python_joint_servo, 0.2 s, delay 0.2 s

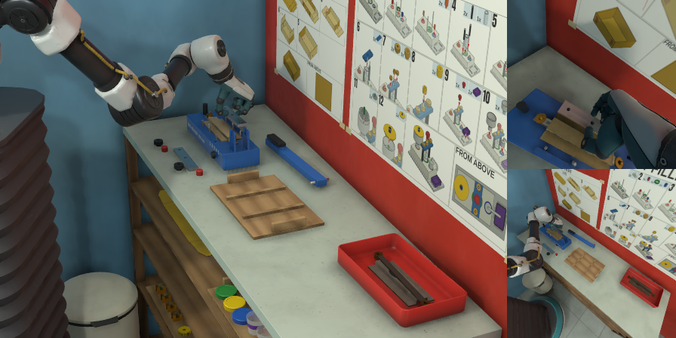R joints 26 27 70 6 -74 56, 532 -498 81, 6 19 -98, 50 -86 -14, 12, tips 18 28 107, 19 64 109, 6 45 63, -10 42 56, -22 41 51. Torso joints 431. Base. Camera -1464 -777 859, 90 10 -42, 11 -99 0
arm.servo_j([0.460, 0.472, 1.218, 0.101, -1.284, 0.972])
arm.gripper.move(0.012)
arm.move_thumb(0.018, 0.028, 0.107)
arm.move_index(0.019, 0.064, 0.109)
arm.move_middle(0.006, 0.045, 0.063)
arm.move_ring(-0.010, 0.042, 0.056)
arm.move_little(-0.022, 0.041, 0.051)
torso.move(0.431)
base.move(0.000, 0.000, 0.000)

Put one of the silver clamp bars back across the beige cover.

arm.servo_j([0.459, 0.471, 1.210, 0.097, -1.280, 0.980])
arm.gripper.move(0.000)
arm.move_thumb(0.019, 0.037, 0.103)
arm.move_index(0.020, 0.053, 0.103)
arm.move_ring(-0.010, 0.043, 0.056)
arm.move_little(-0.021, 0.041, 0.052)
